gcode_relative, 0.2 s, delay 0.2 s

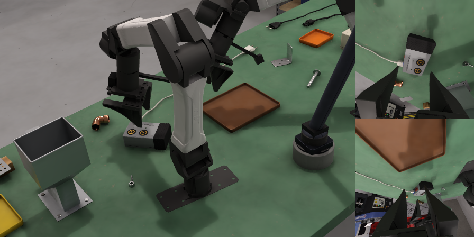R 296 113 108, 4 56 -83, -100 9 1, 45. L 298 330 90, 14 13 -98, -78 62 -2, 75. Camera -705 630 828, 75 -30 -59, -44 -89 -11

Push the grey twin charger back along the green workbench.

T2 G91 G1 X-0.8 Y-0.1 Z12.8 A0.0 B0.3 C0.0 S75.0
